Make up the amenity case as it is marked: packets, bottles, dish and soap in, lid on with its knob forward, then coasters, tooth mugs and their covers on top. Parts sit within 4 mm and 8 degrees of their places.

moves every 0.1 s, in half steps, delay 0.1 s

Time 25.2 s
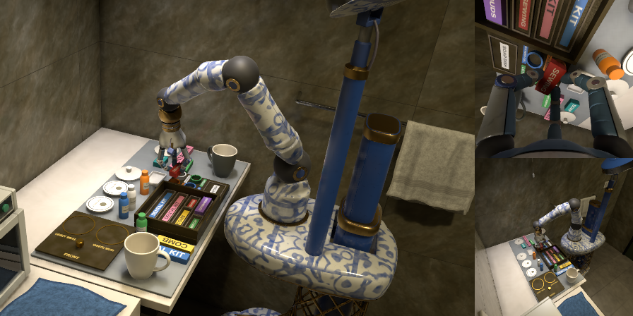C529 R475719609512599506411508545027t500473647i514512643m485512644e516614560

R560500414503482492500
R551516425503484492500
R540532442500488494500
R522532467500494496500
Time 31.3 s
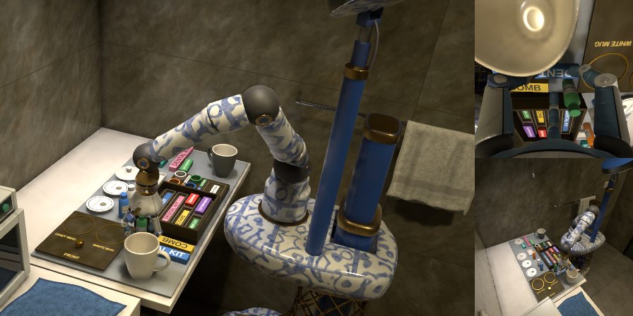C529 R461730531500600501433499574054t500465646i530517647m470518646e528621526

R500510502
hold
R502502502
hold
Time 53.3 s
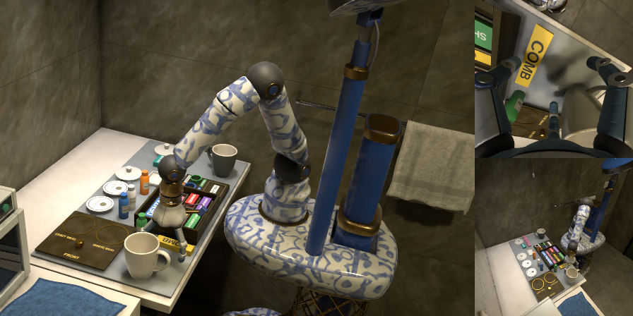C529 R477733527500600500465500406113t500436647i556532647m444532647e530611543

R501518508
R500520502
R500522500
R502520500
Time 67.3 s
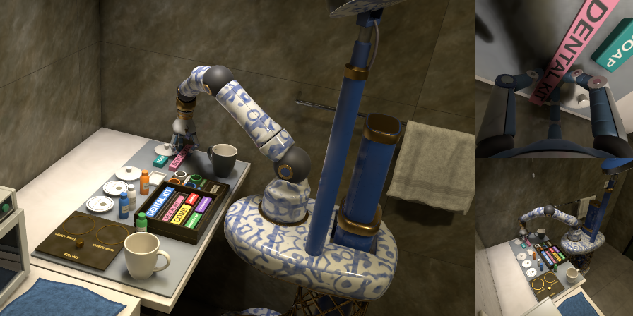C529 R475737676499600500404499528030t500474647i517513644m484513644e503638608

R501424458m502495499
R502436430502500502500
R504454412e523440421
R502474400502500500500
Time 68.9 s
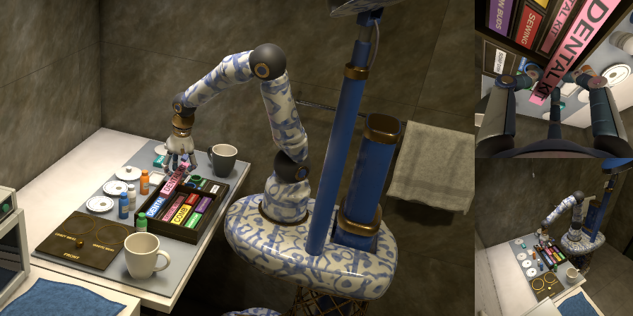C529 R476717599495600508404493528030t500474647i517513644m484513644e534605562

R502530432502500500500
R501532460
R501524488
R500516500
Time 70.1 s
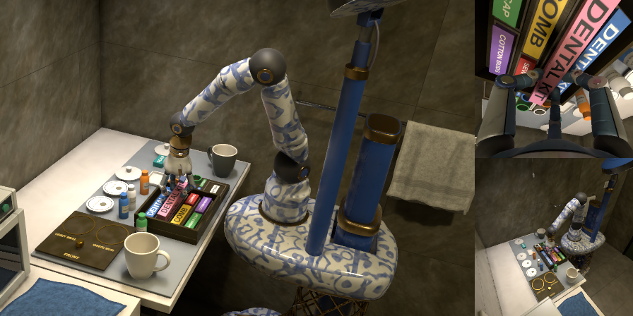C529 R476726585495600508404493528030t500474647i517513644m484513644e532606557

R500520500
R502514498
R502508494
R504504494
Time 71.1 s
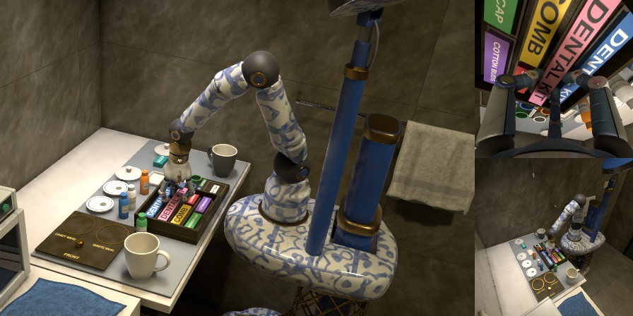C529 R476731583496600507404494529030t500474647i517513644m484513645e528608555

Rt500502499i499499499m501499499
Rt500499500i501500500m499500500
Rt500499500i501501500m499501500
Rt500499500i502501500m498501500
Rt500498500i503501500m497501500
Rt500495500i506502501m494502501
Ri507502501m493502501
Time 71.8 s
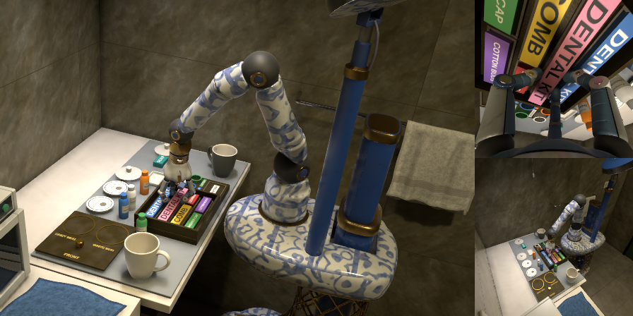C529 R476731583496600507404494529035t500471647i518515644m482515645e528608555

Ri507501502m493501502
Rm495501501
Ri503500501
Ri502500500m498500500
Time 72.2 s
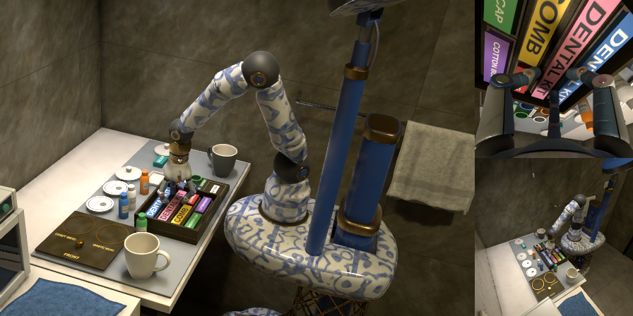C529 R476731583496600507404494529046t500468647i526516646m474516646e528608556

hold
Ri501500500
hold
R500498500t500498500
R500484500
R498466502
R485448511t500501500
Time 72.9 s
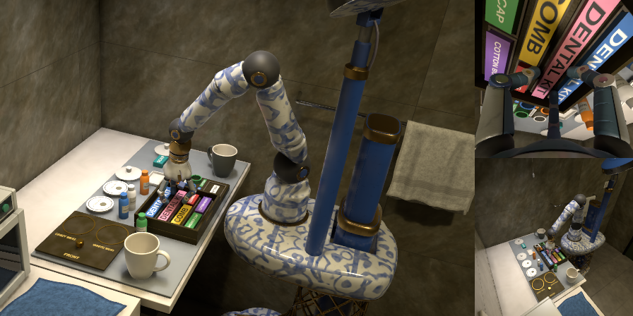C529 R476730583496600507404494529049t500466647i528516646m472516646e529608556

R468438526498500500500t500503500i498499500m502499500
R443446544496500498500t500505500i496498500m504498500
R428460560494500498500t500505500e443524506
R420468567492500497500t500502500e427534509
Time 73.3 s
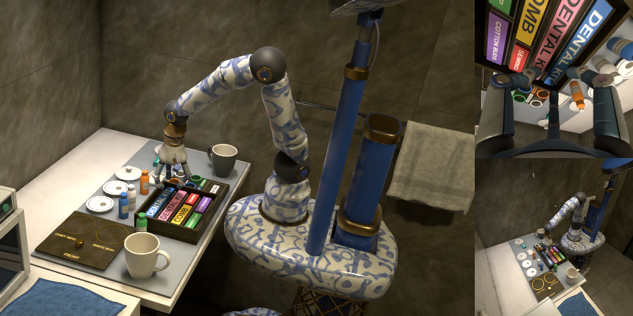C529 R469718589496600506404495529045t500469647i526515646m474515646e531607559

R420472565492500497500t500505498i494496498m506496498
R428490561494500498500t500501500i499499500m501499500
R439508552496500500500t500504499i496497499m504497499
R464516530498500500500t500499501i500500501m500500501
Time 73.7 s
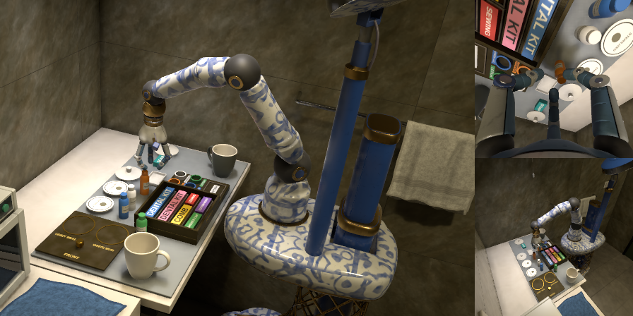C529 R453712603499600500404499529035t500474646i522512645m478512645e515615562

R487518509i502501501m498501501
R500514500
R502510500
R500506500
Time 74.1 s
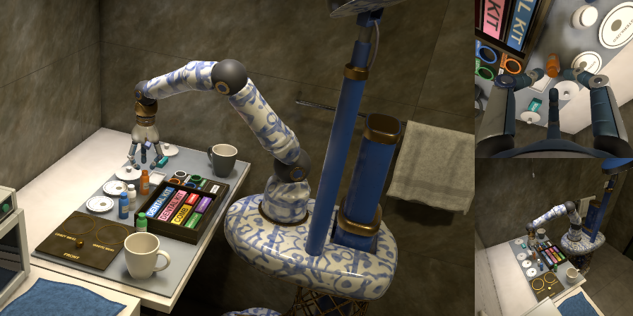C529 R448716607500600499404500529037t500473646i523513646m477513646e509619565

hold
hold
hold
R502514500
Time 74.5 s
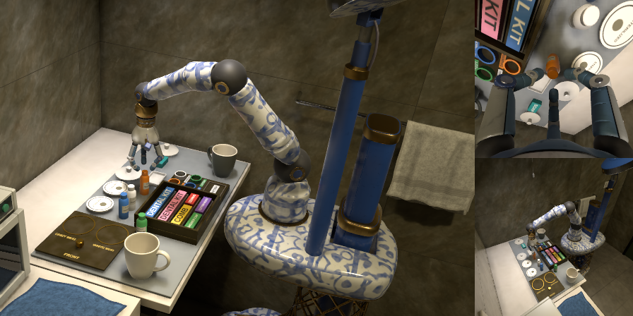C529 R448717607499600500404499529038t500473647i523513647m477513647e509619565

R502528498t500502500i498499500m502499500
R502530498t500503499i496498499m504498499
R502526500t500502500i499499500m501499500
Rt500503499i497498499m503498499
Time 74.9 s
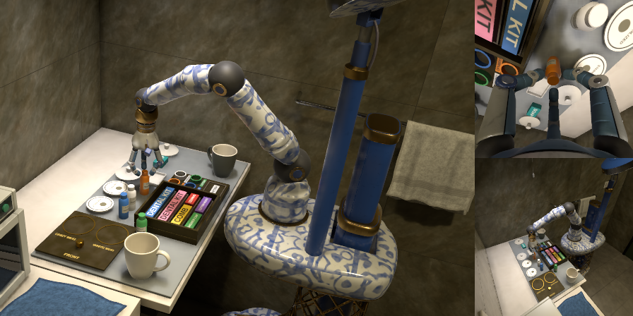C529 R448722606499600500404499529033t500475646i521512646m479512646e507620565

R500506500t500500501i501501500m499501500
R500500500
Rt500504501i496498501m504498501
Rt500510500i491495501m509495501
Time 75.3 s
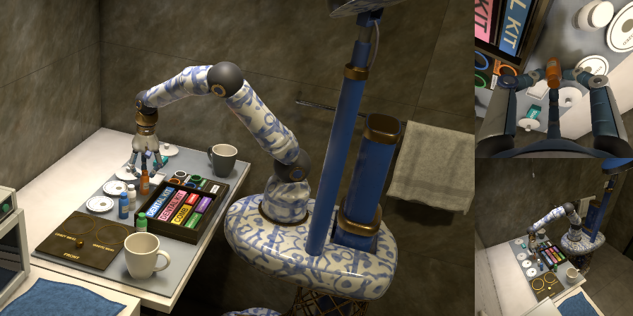C529 R449723606499600500404499529033t500476647i521512646m479512646e507621565

Rt500504499i497498499m504498499
Rt500502500i499499500m502499500
Rt500504500i496498500m504498500
Rt500504499i495497499m505497499
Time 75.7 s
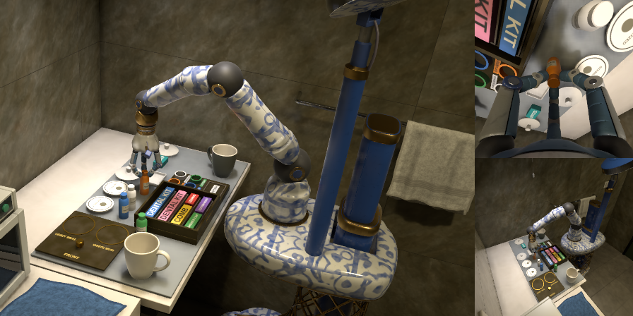C529 R448723607499600500404499529021t500482647i517509646m484509647e507621565

Rt500507497i491495496m509495496
Rt500507496i491495494m510494494
Ri491495495
hold
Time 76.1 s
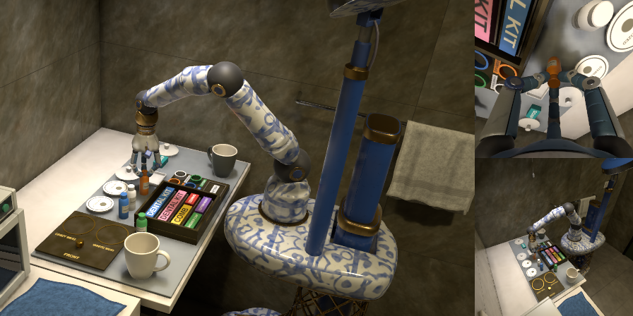C529 R448723607499600500404499529016t500484646i514508646m486508646e507621565

Rt500507497
Rm509494495
hold
R500488500i491495495
R500468500t500508496i490495495m510494494
R506444502
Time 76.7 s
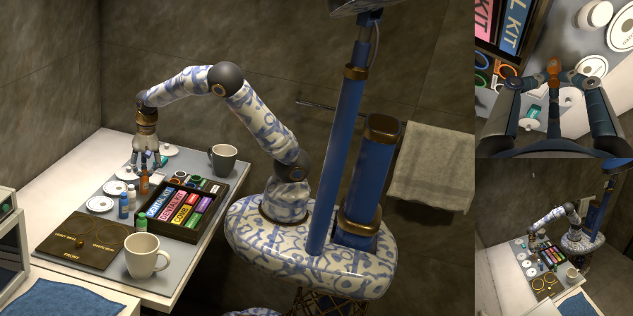C529 R448722607499600500404499529016t500484646i514508646m486508646e507621565

R516422505
R533418510e548464497
R555428518
R573450523502500498500
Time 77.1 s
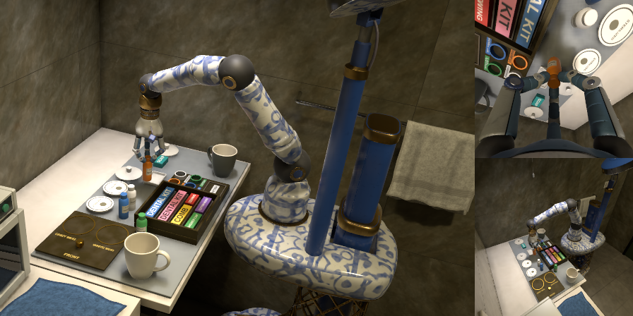C529 R452708608499600500404499529016t500484646i514508646m486508646e515615565

R586470530
R578502527502500496500
R557538520
R531548510
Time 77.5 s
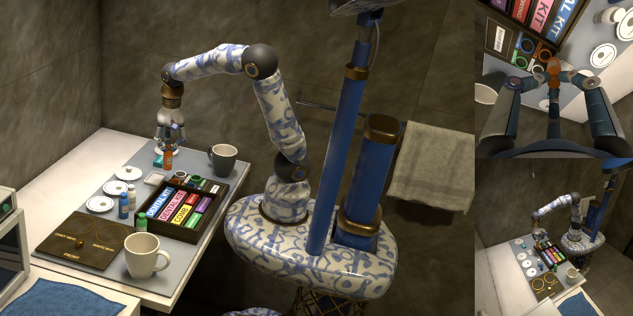C529 R469701613499600501404499529016t500484646i514508646m486508646e528607567

R514536505m509493495
R504520502
R500510500
R500506500
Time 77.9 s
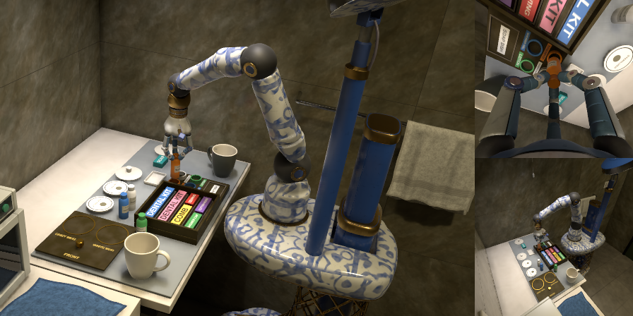C529 R473709615500600501404500529016t500484646i514508646m486508646e527607568

hold
hold
hold
R500502498
R500506498
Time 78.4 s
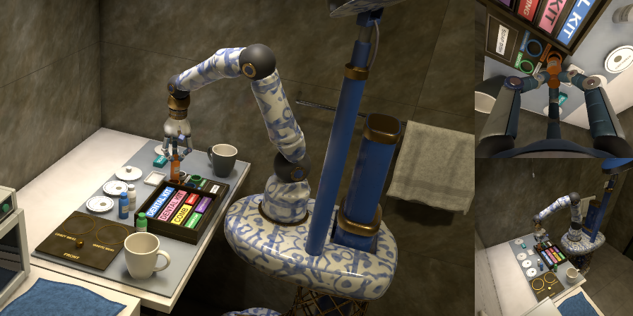C529 R473710615500600501404500529016t500484646i514508646m486508646e527608568

R500510498
R500510500
R500510500
R500510500
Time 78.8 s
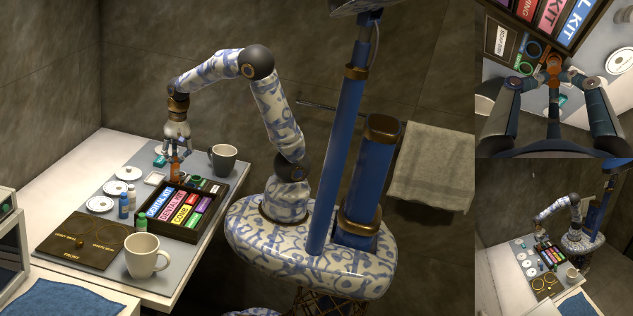C529 R473712614500600501404500529016t500484646i514508646m486508646e526608568

R500512500
R500512500
R500510500
R500510500
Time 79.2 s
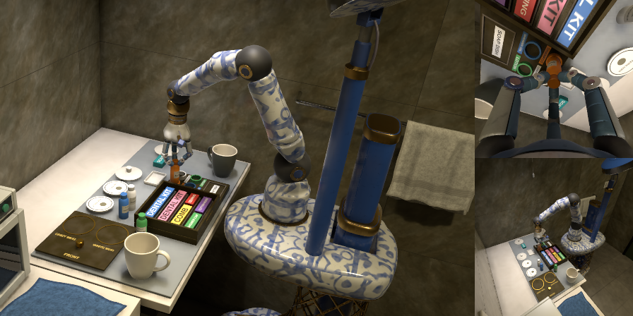C529 R473715614500600501404500529016t500484646i514508646m486508646e524609568

R500510500
R500510500
R500506500
Ri491494496m510493495
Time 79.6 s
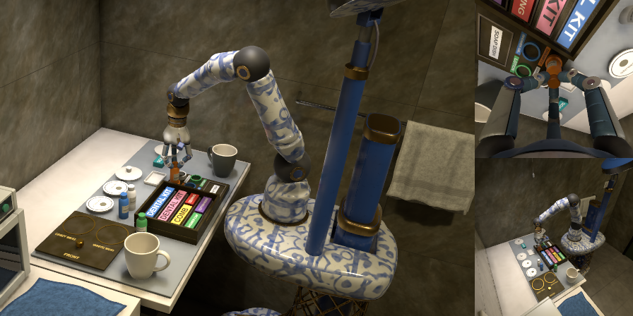C529 R473717614500600501404500529016t500484646i514508646m486508646e523610568

hold
hold
Rt500505498i495497497m506496497
Rt500501500i499500500m501499500
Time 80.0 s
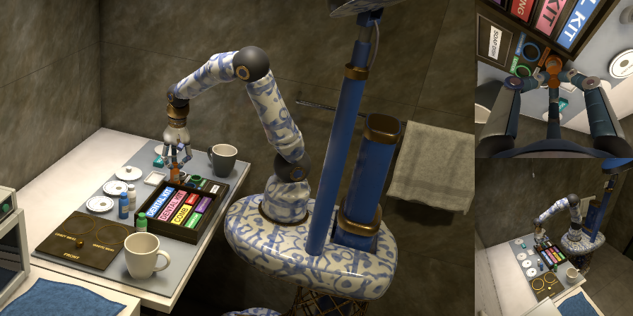C529 R473718614500600501404500529016t500484646i514508646m486508646e523610568

Rt500499500i501501500m499500500
Rt500499500i501501500m499501500
Rt500498499i502501499m498501499
Rt500498500i502501500
Rt500495500i504503500m496502500
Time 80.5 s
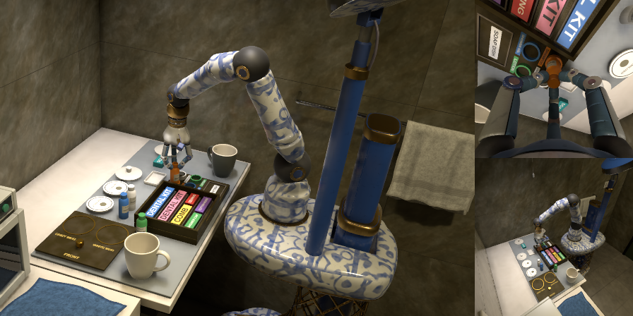C529 R473717614500600501404500529020t500482646i516509646m484509646e523610568

Rt500495500i504503500
Rt500496500
Ri502501500m498501500
R500494500
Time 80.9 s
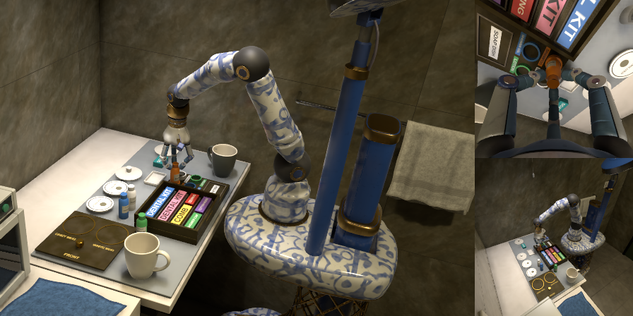C529 R473718614500600501404500529030t500477646i519512646m480511646e523610568

R500480500
R499466490t500497500i503502500m497502500
R494454470
R486456443
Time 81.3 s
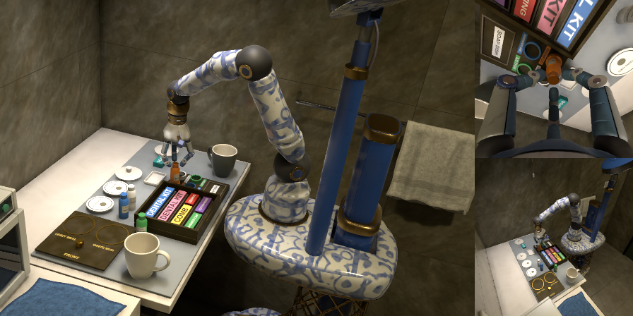C529 R473714614500600501404500529033t500475646i521512646m479512646e525608568

R479476418e524492471
R478496404e514496467
R476504398e510500469
R476502398e506502470
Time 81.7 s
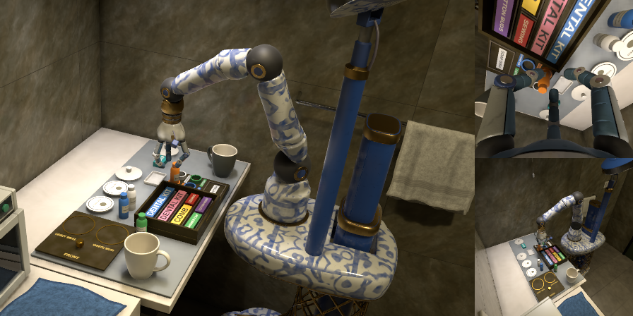C529 R469708597500600502404500529038t500473646i523514646m477513646e531606562

R476502398498498502500e504504470
R476504398
R476504400
R474502398
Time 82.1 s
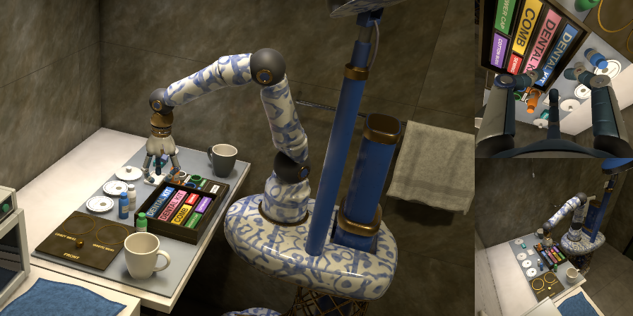C529 R463709575500600501404499529038t500473646i523514646m477513646e532607556

R474502398
R478508404
R481524419496500502500
R486532441
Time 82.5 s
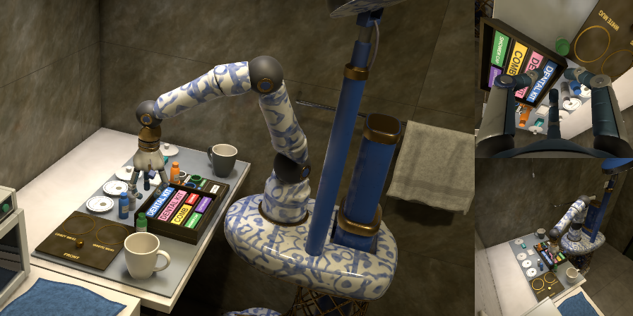C529 R458710554500600501404500528038t500473646i523514646m477513646e530610548

R494530472498500500500
R499520492
R500512500
R500508502
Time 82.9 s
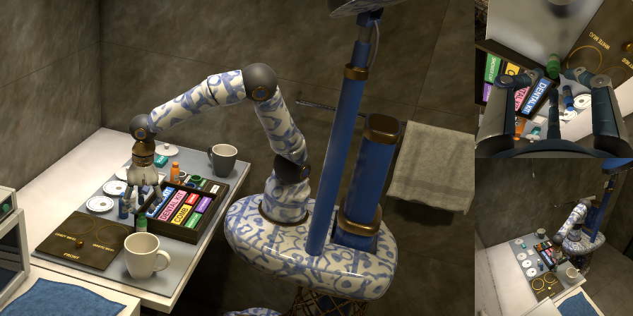C529 R456716545500600500404500529038t500473646i523514646m477513646e526613544

hold
hold
hold
R502516502
